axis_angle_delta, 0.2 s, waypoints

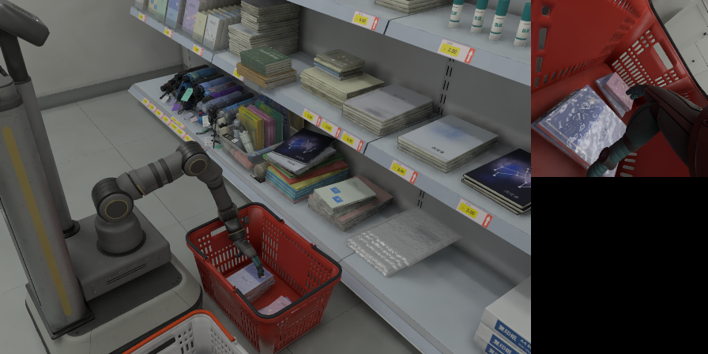R 448 -133 125, -7 -3 -100, 6 -100 3, 81, tips 13 -28 92, 17 107 93, 4 108 93. Base. Camera -285 -1176 1378, 51 65 -56, 79 -61 0

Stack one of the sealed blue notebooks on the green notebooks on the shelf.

position: 0.1 0.0 -2.3; thumb: 0.0 0.1 0.1; index: 0.0 -0.3 0.2; middle: 0.0 -0.1 0.0
base: 0.0 0.0 0.0
